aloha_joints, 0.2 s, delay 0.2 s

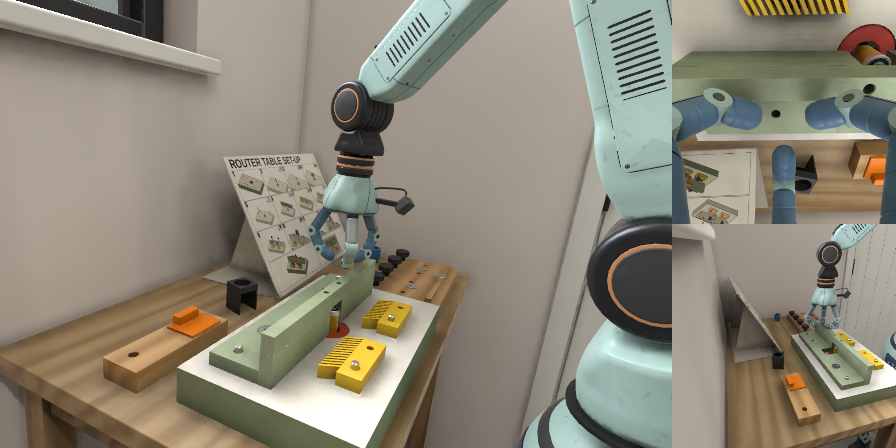R joints 22 4 121 7 46 -80, 339 -133 95, 1 1 -100, 59 81 1, 34, tips 0 -25 132, 22 12 132, -21 12 133. Torso joints 171. Base. Camera 167 481 312, 29 -93 -23, -94 -32 10
[0.380, 0.061, 2.107, 0.118, 0.795, -1.395, 0.24, 0.000, -0.025, 0.132, 0.022, 0.012, 0.132, -0.021, 0.012, 0.133, 0.171, 0.000, 0.000, 0.000]

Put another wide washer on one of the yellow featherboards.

[0.646, 0.128, 2.045, 0.163, 0.818, -1.688, 0.24, 0.000, -0.025, 0.133, 0.022, 0.012, 0.132, -0.021, 0.012, 0.133, 0.171, 0.000, 0.000, 0.000]
